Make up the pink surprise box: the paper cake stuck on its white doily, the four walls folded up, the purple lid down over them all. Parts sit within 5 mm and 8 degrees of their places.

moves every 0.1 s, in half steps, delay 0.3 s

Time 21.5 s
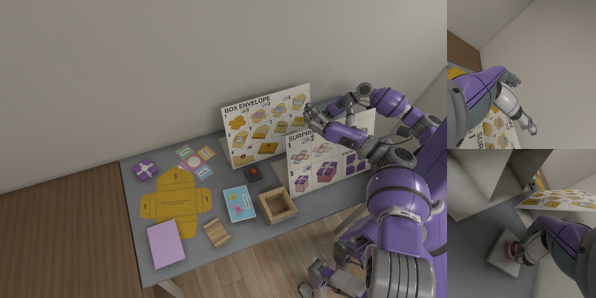C556 R638758474483594530414500449015t515526625i516567625m506543575r490540566e717715423 L580637381491503600600500509096t515512623i521394624m504394625r487393622e581628269

Rt501513497i502486497m500500497r500500497
Rm500500497r500500497
Rm500500497r500500497
Rt501513496m500500497r500500497
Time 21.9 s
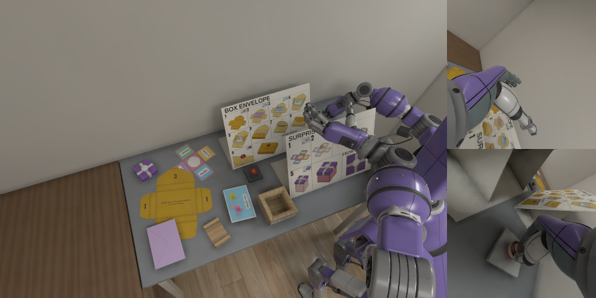C556 R638758474483594530414500449011t515529624i516566625m506544571r490540563e717715423 L580637381491503600600500509096t515512623i521394624m504394625r487393622e581628269

R500488500
R500466500498502500500i501488496m500500497r500501497
R498438500
R496420499i502487496m500500497
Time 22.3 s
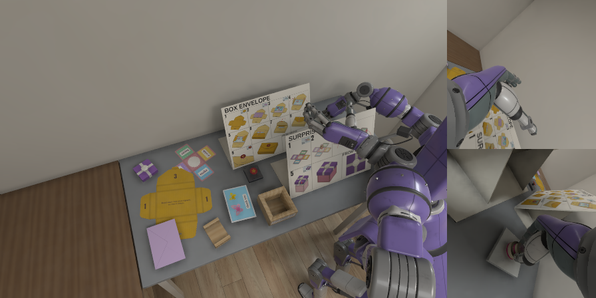C556 R638757474483594529414500449011t515529624i516566625m507544567r490540559e717715423 L580637381491503600600500509096t515512623i521394624m504394625r487393622e581628269

R489408496r500501499
R479402492500502500500e483460513
R468400489m500501499r500501499e475458513
R460402486500502500500
